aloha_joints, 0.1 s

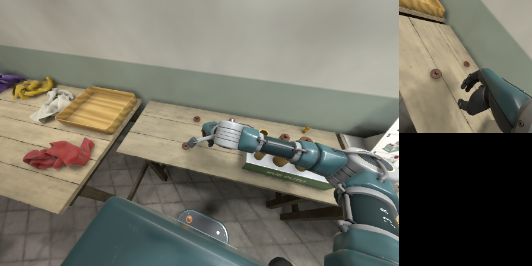R joints 69 26 -89 122 37 -74 63, 422 101 112, 1 1 -100, 80 60 1, 25, tips 15 27 124, 24 66 125, 7 67 125, -10 40 66, -21 39 60. Torso joints 708. Base. Camera 121 24 619, 53 21 -82, 36 -93 0
[1.208, 0.447, -1.555, 2.125, 0.642, -1.291, 1.093, 0.26, 0.015, 0.027, 0.124, 0.024, 0.066, 0.125, 0.007, 0.067, 0.125, -0.010, 0.040, 0.066, -0.021, 0.039, 0.060, 0.708, 0.000, 0.000, 0.000]

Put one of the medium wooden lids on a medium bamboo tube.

[1.168, 0.299, -1.592, 2.003, 0.585, -1.277, 1.103, 0.25, 0.015, 0.027, 0.124, 0.024, 0.066, 0.125, 0.007, 0.067, 0.125, -0.010, 0.040, 0.065, -0.021, 0.039, 0.059, 0.710, 0.000, 0.000, 0.000]
